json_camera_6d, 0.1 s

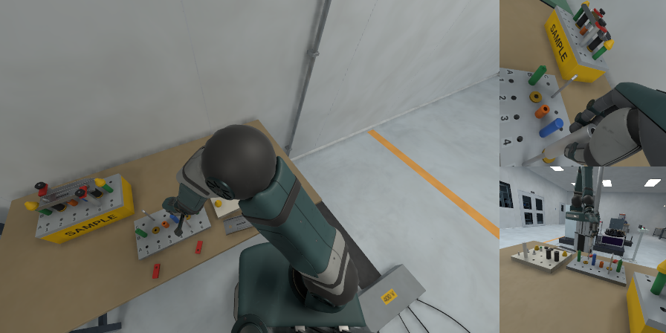R -284 189 734, -1 55 84, -90 -36 23, 11, tips 16 33 125, 24 60 125, 6 58 126. Base. Head 0 54. Camera 898, 0 -59 -81
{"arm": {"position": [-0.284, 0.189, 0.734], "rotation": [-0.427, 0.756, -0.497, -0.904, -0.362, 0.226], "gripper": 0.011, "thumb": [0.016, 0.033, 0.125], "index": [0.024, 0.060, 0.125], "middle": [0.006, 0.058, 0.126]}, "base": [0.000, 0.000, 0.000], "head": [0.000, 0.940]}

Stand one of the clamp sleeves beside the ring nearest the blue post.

{"arm": {"position": [-0.284, 0.196, 0.744], "rotation": [-0.427, 0.756, -0.497, -0.904, -0.363, 0.226], "gripper": 0.000, "thumb": [0.016, 0.046, 0.121], "index": [0.023, 0.054, 0.124], "middle": [0.005, 0.050, 0.122]}, "base": [0.000, 0.000, 0.000], "head": [0.000, 0.940]}
